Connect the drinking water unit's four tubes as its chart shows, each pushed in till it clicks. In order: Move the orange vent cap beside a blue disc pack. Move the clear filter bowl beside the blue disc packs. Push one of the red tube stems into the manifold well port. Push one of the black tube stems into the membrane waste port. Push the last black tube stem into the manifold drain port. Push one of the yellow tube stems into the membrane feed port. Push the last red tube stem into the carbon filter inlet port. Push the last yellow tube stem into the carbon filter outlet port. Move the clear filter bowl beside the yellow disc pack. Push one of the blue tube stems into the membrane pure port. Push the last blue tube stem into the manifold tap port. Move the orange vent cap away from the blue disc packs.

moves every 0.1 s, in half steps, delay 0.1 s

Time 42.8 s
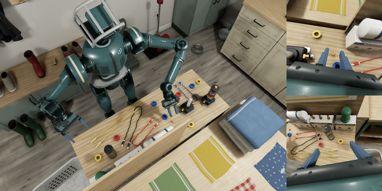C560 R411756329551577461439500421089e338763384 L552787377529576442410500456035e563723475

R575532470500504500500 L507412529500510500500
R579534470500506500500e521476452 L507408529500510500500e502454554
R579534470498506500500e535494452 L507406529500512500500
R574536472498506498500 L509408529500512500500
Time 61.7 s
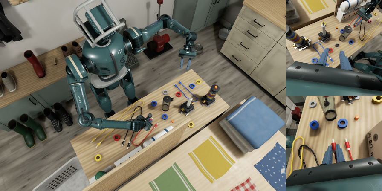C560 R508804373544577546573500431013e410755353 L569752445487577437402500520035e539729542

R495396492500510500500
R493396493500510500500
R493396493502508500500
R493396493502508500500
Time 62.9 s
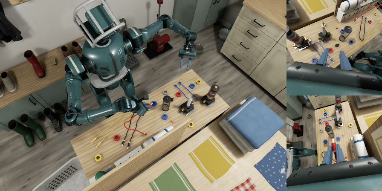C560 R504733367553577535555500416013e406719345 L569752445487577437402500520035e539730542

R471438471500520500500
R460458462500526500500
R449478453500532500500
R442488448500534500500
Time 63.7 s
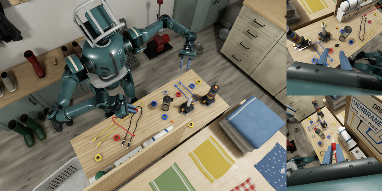C560 R485719349563577510516500401012e386714344 L569752445487577437402500520035e539729542

R447498451500536502500
R451502453500536502500
R455508456500534500500
R458510460500534500500
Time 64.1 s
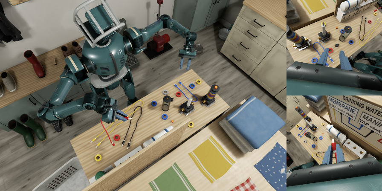C560 R473718338563577493489500401013e374713346 L569752445487577437402500520035e539729542

R460510460500536500500
R460510460500536500500
R458510460500536500500
R458510460500536502500
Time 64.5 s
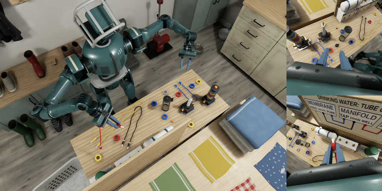C560 R464721330559577476462500407013e366714348 L569752445487577437402500520035e539729542

R458512462500536502500e473494511
R460514464500534500500
R464526467500530500500
R473546473500526500500
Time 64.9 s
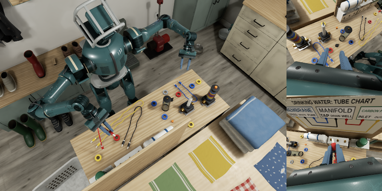C560 R455723321550577461439500421013e360714350 L569752445487577437402500520035e539729542

R484570480500520500500
R491586487500514500500
R495596490500510500500
R499602494500508500500
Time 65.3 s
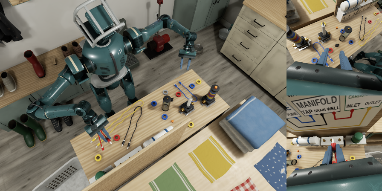C560 R451740316543577453426500432013e356720352 L569752445487577437402500520035e539729542

R499604494500508500500
R499604494500508500500
R499604494500508500500
R499604494500508500500e506524499
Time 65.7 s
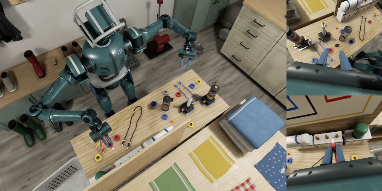C560 R450760315541577451423501436013e354726353 L569752445487577437402500520035e539729542

R499604494500508500500
R499602494500508500500
R499600492500508500500
R499596494498506500500
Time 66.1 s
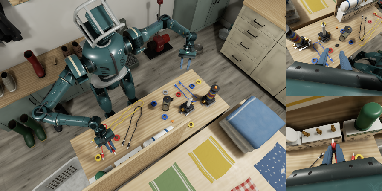C560 R450786314537577449419501442013e357735353 L569752445487577437402500520035e539730542

R501582494498504500500
R503564492500504500500
R503544492
R503526494
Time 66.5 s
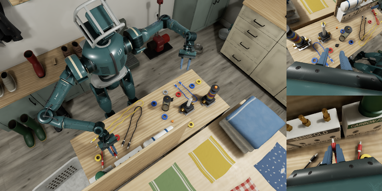C560 R451803312535577447417500445013e360741353 L569752445487577437402500520035e539730542

R502512498
hold
hold
hold
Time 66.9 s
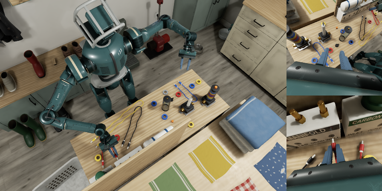C560 R451805312535577447417500445013e361742353 L569752445487577437402500520035e539730542

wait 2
R504502496
R507506493
R507506493
R505502491
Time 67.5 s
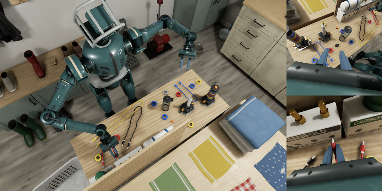C560 R452806310535577447417500445013e362743352 L569752445487577437402500520035e539730542

R505500493
R505500493
R505500491e510492495
R507498489e510492495
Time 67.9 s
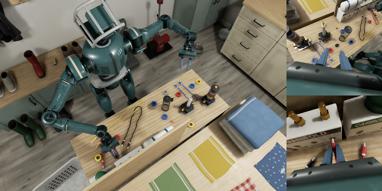C560 R453806309535577447417500445013e364742351 L569752445487577437402500520035e539730542

R507500489
R507498489
R507498487
R509498487
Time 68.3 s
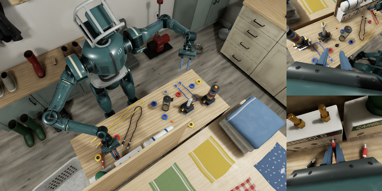C560 R454806308535578448417500445013e365742351 L569752445487577437402500520035e539729542

hold
hold
hold
R507496487
R514496478
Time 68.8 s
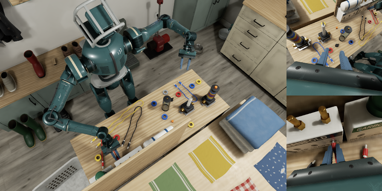C560 R455806307535578448416500445012e366742351 L569752445487577437402500520035e539729542

R519496472
R523494467
R524494463
R524494463
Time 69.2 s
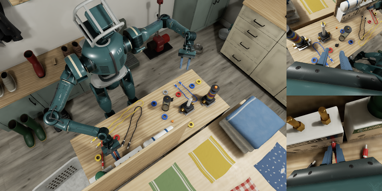C560 R455806306533579449416500445013e367742350 L569752446487576437402500520035e539729542

R523492465
R523492465491500493500
hold
hold
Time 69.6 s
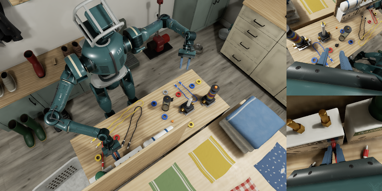C560 R456807305533580450417500445013e368742350 L569752446487576437402500520035e539729542

R515492474
R509494485
R503494492
R500494498
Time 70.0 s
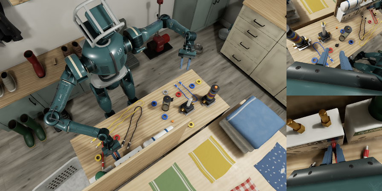C560 R456807305534579449417500445013e367742350 L569752445487577437402500520035e539729542

R498494500
hold
hold
R498496500498500500516
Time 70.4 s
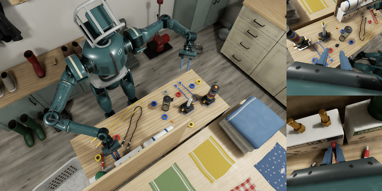C560 R456807305535577447417501445013e366743351 L569752445487577437402500520035e539729542

hold
R496490504
R497484506
R495472509
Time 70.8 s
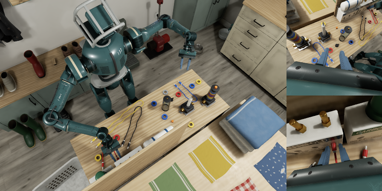C560 R455804306535577446417500445029e365742351 L569752445487577437402500520035e539729542

R493460511
R491450513
R493448513
R495452511
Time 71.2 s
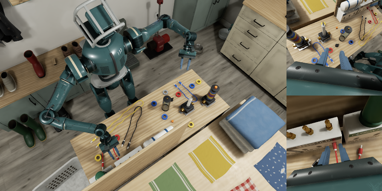C560 R453794308535577446417500445029e362738351 L569752445487577437402500520035e539729542

R495464509
R496480504
hold
hold
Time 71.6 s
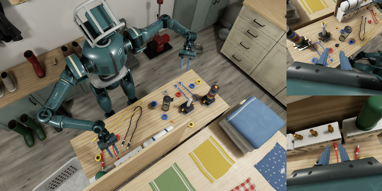C560 R453789309535577446417500445029e360736351 L569752445487577437402500520035e539729542

hold
R507504507500508498500e512498495
R514508515500518498500
R520510522500526500500
R523514528500530500500
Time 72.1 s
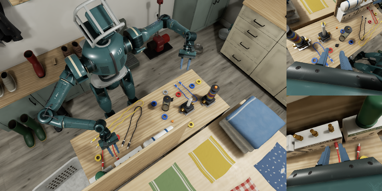C560 R455790312531576443412500453029e365738350 L569752445487577437402500520035e539729542

R525514530498534500500
R525514532498536500500
R526514534498536500500
R526516534500534500500
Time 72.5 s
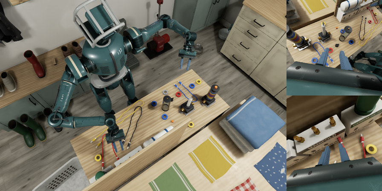C560 R460793318515576437403500477029e379744348 L569752445487577437402500520035e539729542

R526516534500534500500
R526514534498536500500e578512500
R526516534498536500500e578500500
R526518534500534500500e575498504
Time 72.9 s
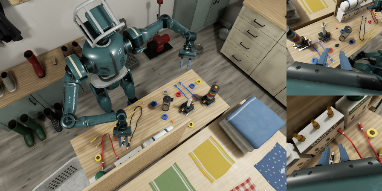C560 R465796325500576434400500500029e392747348 L569752445487577437402500520035e539729542

R521526532500532500500e569500509
R519532526498528500500e562502512
R514536519500522500500e547498509
R509532511500514500500e533498507
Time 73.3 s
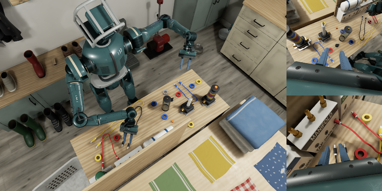C560 R470803332482575436404500526029e409747350 L569752445487577437402500520035e539729542

R505518506500508500500e517498504
hold
hold
hold
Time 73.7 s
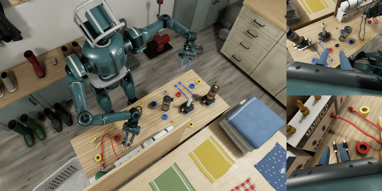C560 R471806333479575437405500532029e412747351 L569752445487577437402500520035e539729542

hold
R498512498500498500500
R497522494e498496498
R497528492502498498500e502490496
